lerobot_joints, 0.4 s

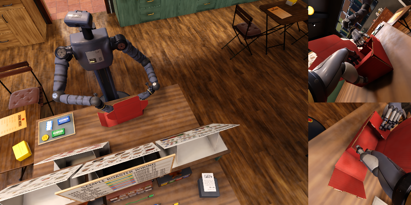R joints 56 24 -69 93 66 -77 -34, 488 -33 66, 11 -29 -95, -5 95 -30, 0, tips 64 95 79, 23 80 105, 5 84 111, -13 78 106, -32 69 91. L joints 0 38 -1 93 108 -67 -96, 467 236 66, 37 -50 -79, -9 82 -56, 55, tips 15 -5 125, 21 -77 125, 4 -72 125, -13 -72 122, -28 -75 109. Torso joints 727. Base. Camera 1353 106 1382, -54 17 -82, 31 95 -1
{"right_j1.pos": 55.6, "right_j2.pos": 23.8, "right_j3.pos": -69.4, "right_j4.pos": 93.5, "right_j5.pos": 65.5, "right_j6.pos": -76.9, "right_j7.pos": -33.8, "right_grip.pos": 0, "right_thumb_x.pos": 64.4, "right_thumb_y.pos": 95.3, "right_thumb_z.pos": 79.4, "right_index_x.pos": 23.1, "right_index_y.pos": 80.4, "right_index_z.pos": 104.9, "right_middle_x.pos": 5.1, "right_middle_y.pos": 84.1, "right_middle_z.pos": 111.4, "right_ring_x.pos": -13.0, "right_ring_y.pos": 78.4, "right_ring_z.pos": 105.9, "right_little_x.pos": -31.6, "right_little_y.pos": 68.5, "right_little_z.pos": 90.8, "left_j1.pos": 0.2, "left_j2.pos": 37.7, "left_j3.pos": -1.1, "left_j4.pos": 93.5, "left_j5.pos": 108.4, "left_j6.pos": -67.4, "left_j7.pos": -95.5, "left_grip.pos": 58, "left_thumb_x.pos": 15.1, "left_thumb_y.pos": -4.5, "left_thumb_z.pos": 125.4, "left_index_x.pos": 20.7, "left_index_y.pos": -77.3, "left_index_z.pos": 125.4, "left_middle_x.pos": 3.8, "left_middle_y.pos": -72.2, "left_middle_z.pos": 124.5, "left_ring_x.pos": -12.5, "left_ring_y.pos": -71.9, "left_ring_z.pos": 121.8, "left_little_x.pos": -27.7, "left_little_y.pos": -74.5, "left_little_z.pos": 109.4, "t1.pos": 727.4, "forward.pos": 0.0, "left.pos": 0.0, "turn_left.pos": 0.0}

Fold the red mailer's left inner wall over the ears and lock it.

{"right_j1.pos": 55.9, "right_j2.pos": 22.3, "right_j3.pos": -70.7, "right_j4.pos": 90.4, "right_j5.pos": 65.1, "right_j6.pos": -78.2, "right_j7.pos": -34.0, "right_grip.pos": 0, "right_thumb_x.pos": 64.5, "right_thumb_y.pos": 95.2, "right_thumb_z.pos": 79.4, "right_index_x.pos": 24.3, "right_index_y.pos": 81.2, "right_index_z.pos": 105.9, "right_middle_x.pos": 5.1, "right_middle_y.pos": 84.1, "right_middle_z.pos": 111.4, "right_ring_x.pos": -14.8, "right_ring_y.pos": 81.1, "right_ring_z.pos": 107.8, "right_little_x.pos": -32.2, "right_little_y.pos": 68.8, "right_little_z.pos": 91.4, "left_j1.pos": 1.2, "left_j2.pos": 41.5, "left_j3.pos": -8.2, "left_j4.pos": 101.0, "left_j5.pos": 89.7, "left_j6.pos": -59.1, "left_j7.pos": -86.6, "left_grip.pos": 56, "left_thumb_x.pos": 14.9, "left_thumb_y.pos": -4.8, "left_thumb_z.pos": 125.4, "left_index_x.pos": 20.7, "left_index_y.pos": -77.7, "left_index_z.pos": 125.4, "left_middle_x.pos": 3.8, "left_middle_y.pos": -71.3, "left_middle_z.pos": 124.5, "left_ring_x.pos": -12.6, "left_ring_y.pos": -72.7, "left_ring_z.pos": 121.9, "left_little_x.pos": -27.7, "left_little_y.pos": -73.7, "left_little_z.pos": 109.4, "t1.pos": 726.3, "forward.pos": 0.0, "left.pos": 0.0, "turn_left.pos": 0.0}
